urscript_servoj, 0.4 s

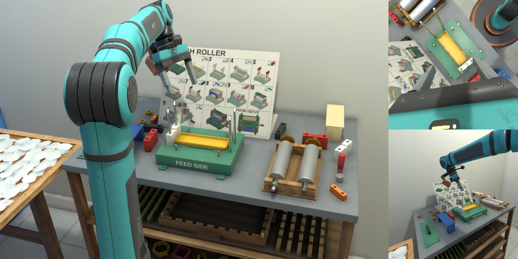R joints 7 2 93 -20 103 -50, 600 -139 231, -33 -29 -90, -67 74 0, 90. Base. Camera -545 -185 737, 86 1 -50, -2 -100 -5
servoj([0.1202, 0.0313, 1.6199, -0.3463, 1.7897, -0.8799])
rq_move(46)
set_base([0.000, 0.000, 0.0000])

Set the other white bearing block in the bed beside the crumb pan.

servoj([0.3240, 0.0939, 1.5412, -0.2616, 1.9045, -0.5951])
